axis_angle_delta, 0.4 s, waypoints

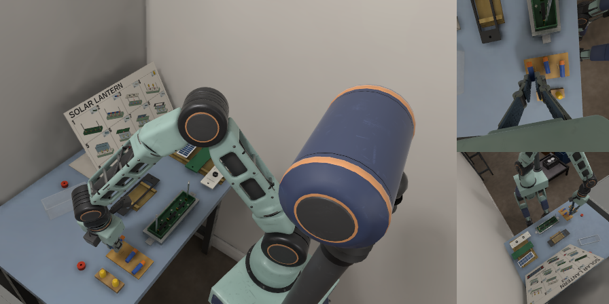R 414 238 72, 7 -19 -98, -95 -31 -1, 12. Base. Camera -92 490 1025, 41 -59 -70, -72 -68 15

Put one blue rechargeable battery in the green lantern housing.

position: 2.7 -8.0 3.4; rotation: -0.14 0.23 -0.96 2.2; gripper: 0.0
base: 0.0 0.0 0.0
